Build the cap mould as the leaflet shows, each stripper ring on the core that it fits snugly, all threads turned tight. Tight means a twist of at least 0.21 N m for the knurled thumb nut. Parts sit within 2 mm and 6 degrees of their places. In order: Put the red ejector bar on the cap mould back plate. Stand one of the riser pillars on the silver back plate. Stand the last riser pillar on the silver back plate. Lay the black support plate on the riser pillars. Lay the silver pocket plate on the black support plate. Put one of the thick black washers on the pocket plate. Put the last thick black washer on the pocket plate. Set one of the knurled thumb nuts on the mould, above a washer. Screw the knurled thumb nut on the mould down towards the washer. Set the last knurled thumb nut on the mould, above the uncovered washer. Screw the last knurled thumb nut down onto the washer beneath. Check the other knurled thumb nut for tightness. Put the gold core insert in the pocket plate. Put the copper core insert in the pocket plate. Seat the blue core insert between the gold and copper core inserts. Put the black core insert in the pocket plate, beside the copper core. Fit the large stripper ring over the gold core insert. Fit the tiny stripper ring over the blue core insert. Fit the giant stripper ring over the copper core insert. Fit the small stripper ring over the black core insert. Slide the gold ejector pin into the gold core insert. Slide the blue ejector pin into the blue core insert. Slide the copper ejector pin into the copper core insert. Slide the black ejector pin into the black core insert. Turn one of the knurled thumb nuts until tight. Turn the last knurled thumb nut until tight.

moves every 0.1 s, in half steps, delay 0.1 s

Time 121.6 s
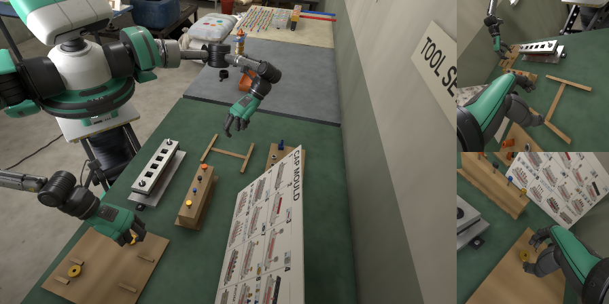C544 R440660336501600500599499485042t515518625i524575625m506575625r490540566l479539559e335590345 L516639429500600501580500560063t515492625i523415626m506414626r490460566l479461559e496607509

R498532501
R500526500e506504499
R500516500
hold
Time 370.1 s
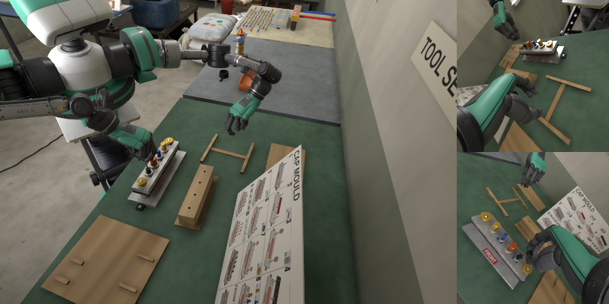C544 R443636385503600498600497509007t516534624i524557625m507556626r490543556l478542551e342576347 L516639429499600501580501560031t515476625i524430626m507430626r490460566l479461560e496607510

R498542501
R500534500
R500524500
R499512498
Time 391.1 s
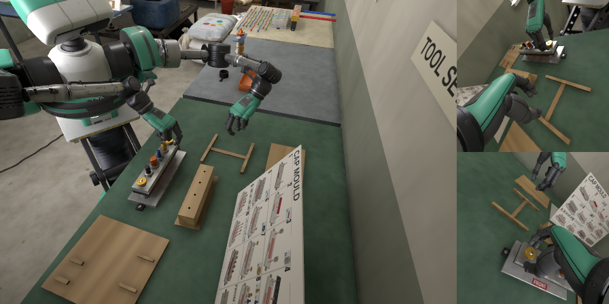C544 R454650423500600500599500487040t515519624i524574626m506575625r490539564l478540558e379573361 L516639429499600500580501560031t515476625i524430626m507430626r490460566l479461560e496607510

R499500498502420499500r500501502l501500501
R499498498500426500500e476498487
R502498499500430500500
R503498501502432499500l500499500
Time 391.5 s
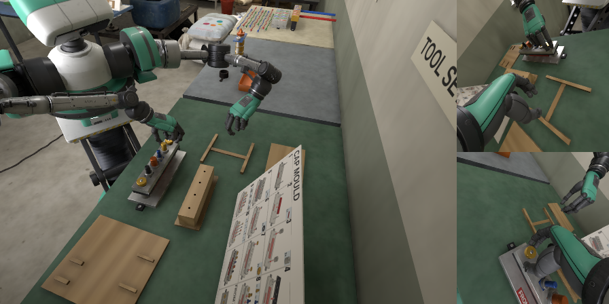C544 R454650423500600500590500543040t515519624i524574626m506575625r490540566l479540559e373574357 L516639429499600500580501560031t515476625i524430626m507430626r490460566l479461560e496607510

R502500499502440499500t500503500i500495499m500497500e498586472
R501498497502464499500t500504500i500494499m500496500
Rt500504500i500495500m500496500
Rt500504500i500497500m500496500
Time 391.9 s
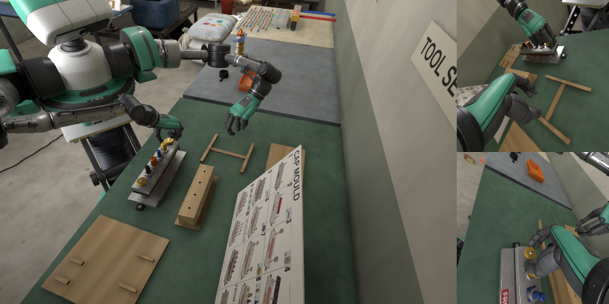C544 R454649423500600501570499571033t515522624i524570625m506572625r490540566l478539559e373586353 L516639429499600501580501560031t515476625i524430626m507430626r490460566l479461560e496607510

Rt500503500i500497500m500496500
Rt500503500i500496500m500496500
Rt500503500i500496500m500496500
Rt500504500i500501500m500496500
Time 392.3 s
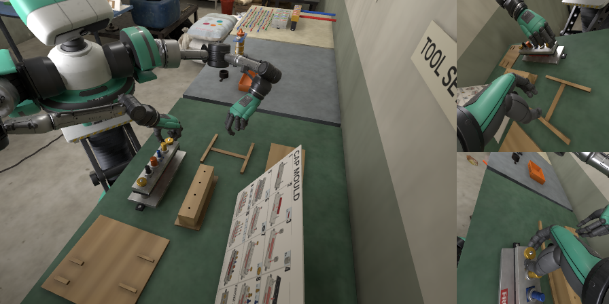C544 R454649423500600501570499571025t515526624i524567625m506567625r490540566l478539559e373586353 L516639429499600501580501560031t515476625i524430626m507430626r490460566l479461560e496607510

Rm500501500
Rt500501500i499498500m500499500
Rt501512496i499492498m500493497r500500498l501501499
Rt502521493i498487497m499488496r500500497l501501497
R500500500500504500500
R498500501500518500500t502520494i498488497m499489496r500500497
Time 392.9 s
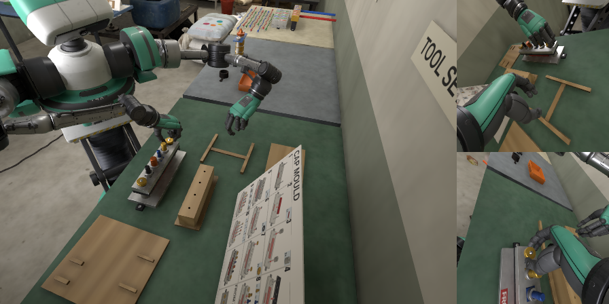C544 R454650423500600501571499571021t515529624i524566625m506565625r490540563l479540557e373585353 L516639429499600501580501560031t515476625i524430626m507430626r490460566l479461560e496607510

R499500498499530498500t502522493m500489496r500500497l501500498
R499500498500534500500t504525491i498486496m500487495l500500498
R499500498500536500500t506528489i498485495m500486494r500500497l500500498e503460514
R501500497500536500500m499485493l500500498
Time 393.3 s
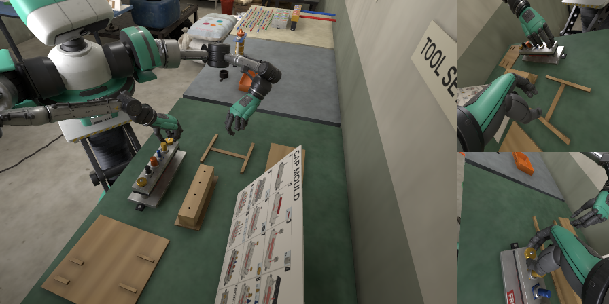C544 R454650424501600501585499552021t511529623i524564625m506566625r490540560l479540555e373578355 L516639430499600500580501560031t515476625i524430626m507430626r490460566l479461560e496607510

R501500497498536501500t509528489r500501497l500501498
R500500496498536501500t511528489m499484493l500501498
R500498496500532500500l500501498e508484512
R500498500500520500500
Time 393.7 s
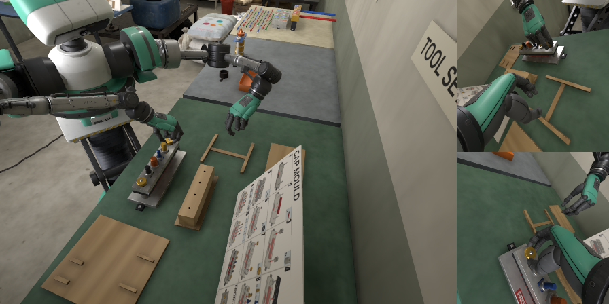C544 R454650423501600501596499530019t509531623i525565625m506564624r490541557l478541552e374573357 L516639429499600501580501560031t515476625i524430626m507430626r490460566l479461560e496607510

Rt513527490i497484495m500487495r500501499l500501499
hold
hold
R498498501500514500500t514527489i496484494r500501499
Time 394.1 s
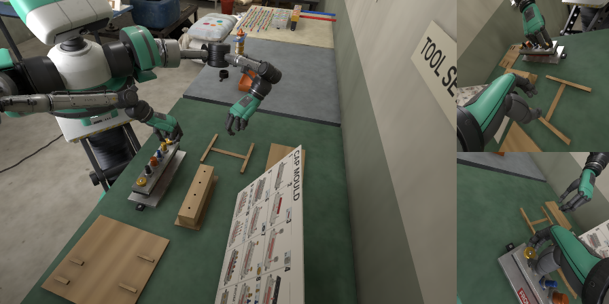C544 R454650423501600501596499527019t510530623i525565625m506564625r490541557l478542551e374573358 L516639429499600501580501560031t515476625i524430626m507430626r490460566l479461560e496607510

R498498501500528500500
R499498503500534500500t515527489r499502499
R499498503500534500500
R497498504500534500500t518528489i496483494m499487494
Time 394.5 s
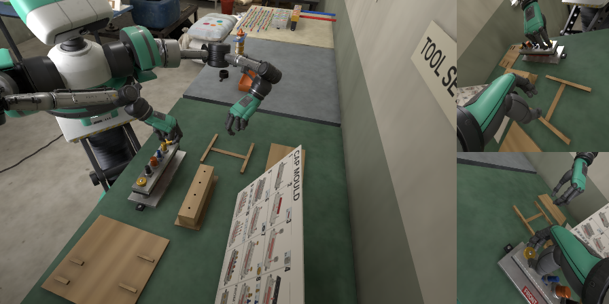C544 R454650423501600501600499506019t508530623i525565625m506564625r490543556l478542551e377573359 L516639429499600501580501560031t515476625i524430626m507430626r490460566l479461560e496607510

R499498503500532500500e520492517
R499498503498520501500
R498498501498508501500
hold
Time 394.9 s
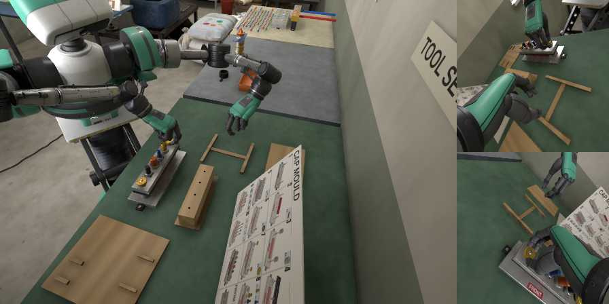C544 R454650423501600500600499491019t513530624i525565625m505563624r489543556l478542551e379572361 L516639429499600501580501560031t515476625i524430626m507430626r490460566l479461560e496607510

Rt514529488m500489496
R500500504500504500500
R500500504500514500500
R499498507500526500500
R501500506500532500500
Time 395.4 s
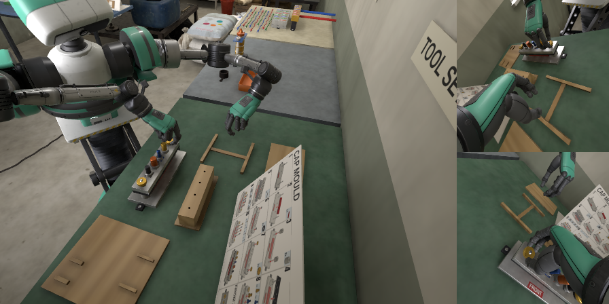C544 R454650423501600500599499484019t513530624i525566625m505562624r489543556l478542551e381572363 L515639429499600501580500560031t515476625i524430626m507430626r490460566l479461560e496607510

R501500506500534500500
R501498506500534500500e526492525
R501500506503532501500t517529488i496481493
R501500506503522501500
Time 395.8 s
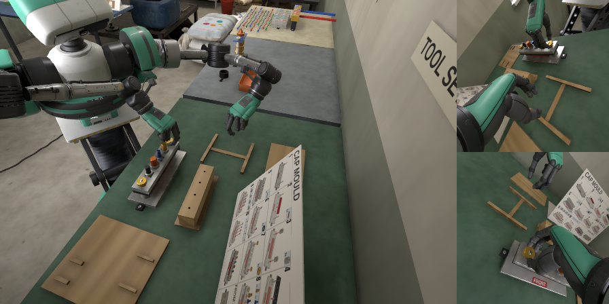C544 R454650423501600500592499461018t510530623i525565625m505562624r489543556l478542551e385571367 L515639429499600501580500560031t515476625i524430626m507430626r490460566l479461560e496607510

hold
R503498510500502500500t519529488m501494497
hold
Rt513522492i497485495m500496498
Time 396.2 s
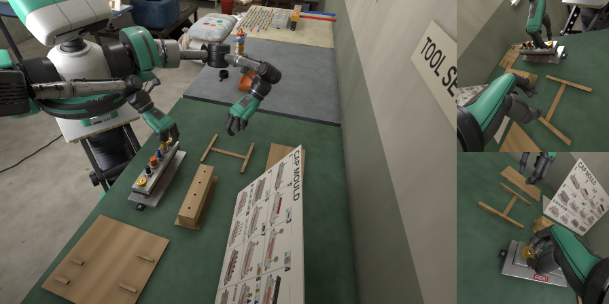C544 R453650422501600500589499455017t512530623i524566625m505559623r489543556l478542551e386571367 L515639429499600501580500560031t515476625i524430626m507430626r490460566l479461560e496607510

Rt505508498i499495498m500499499
Rt500499500i500501500m499500500
Ri500501500m500501500
Rt501498500i500502500m500501500
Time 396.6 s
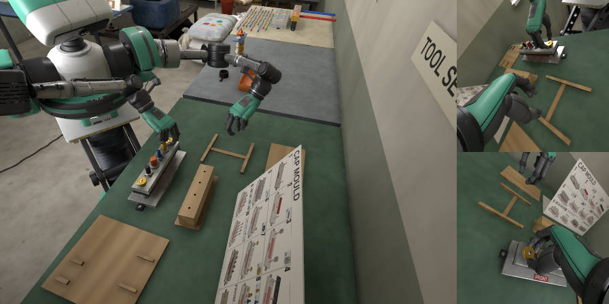C544 R454650423501600500589499455020t509528623i524567625m505561624r489543556l478542551e386571367 L515639429499600501580500560031t515476625i524430626m507430626r490460566l479461560e496607510

Rt502498500i500502500m500502500
Rt503495500i500505500m500506500r500499501l500499501
Rt504493500m501509500r500499502l500500503
Rt504495501i499502500m501510501r500498506l500499504
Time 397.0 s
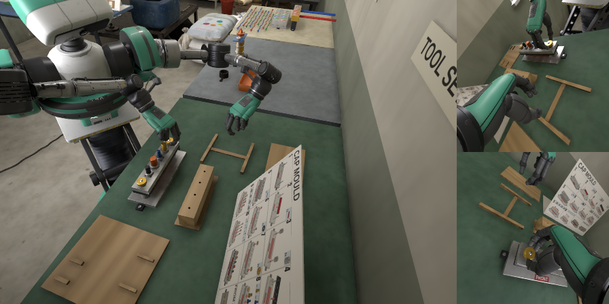C544 R454650424501600500589499455031t512524624i524572625m505567624r490542557l478541552e386571368 L516639429499600501580501560031t515476625i524430626m507430626r490460566l479461560e496607510

Rm502506501r500499504l501498506
R497500499500494500500t501497501i500502500m501504501r500498506
R499500498500464500500i500503500r500499505l501500502
R499500498500434500500l501500502
